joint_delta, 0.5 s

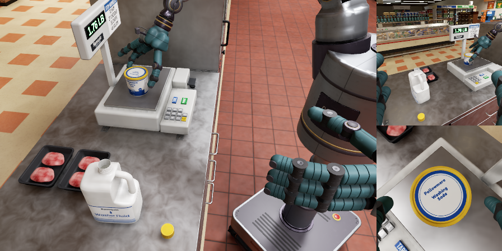R joints 101 55 59 98 120 -19 -115, 551 -771 228, 59 0 -81, 1 -100 1, 182, tips 0 -107 232, 37 164 207, 0 104 235, -37 164 206. L joints 32 37 1 117 69 73 -72, 617 119 516, 30 -95 -7, -95 -30 -3, 202, tips 0 120 232, 37 -117 234, 0 -117 234, -37 -117 234. Torso joints 418. Camera 1039 295 921, -44 -60 -67, -81 59 0

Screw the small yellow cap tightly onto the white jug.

R589382584628552491522467t500513500i500499500m500478499r500500500 L499500500500501499500500
